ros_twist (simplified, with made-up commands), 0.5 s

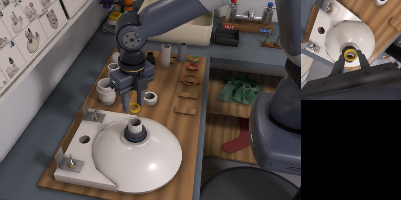R 528 148 948, 0 0 -100, -63 -77 0, 39. Base. Camera 364 744 1494, 14 -75 -65, -98 -21 2

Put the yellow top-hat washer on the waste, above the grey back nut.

twist: {linear: {x: -0.016, y: 0.042, z: -0.007}, angular: {x: 0.00, y: 0.00, z: 0.00}}
gripper: {position: 0.035}
cmd_vel: {linear: {x: 0.000, y: 0.000}, angular: {z: 0.000}}
